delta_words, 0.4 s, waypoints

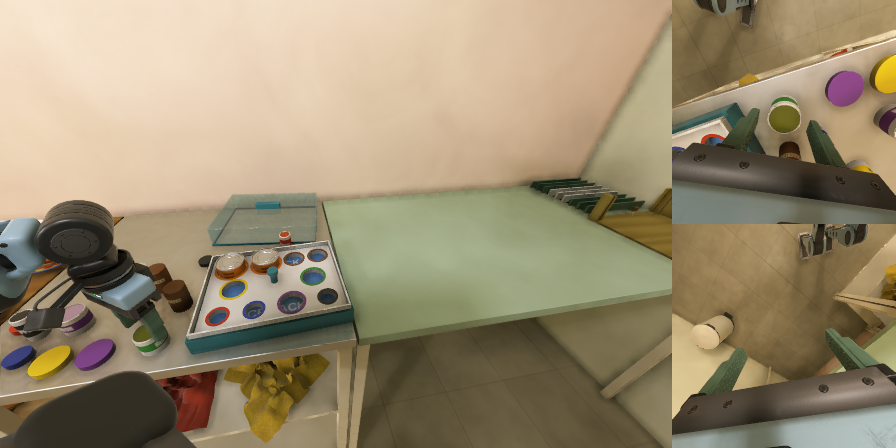R 422 113 -92, 0 100 0, -87 0 49, 110. L -351 390 269, 0 100 0, -94 0 35, 67. Base. Head 30 32. Camera 450, 0 53 85, 100 0 0

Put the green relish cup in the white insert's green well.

R right 0 L left 1 down 20 tipaway 0 close 5 B500500500
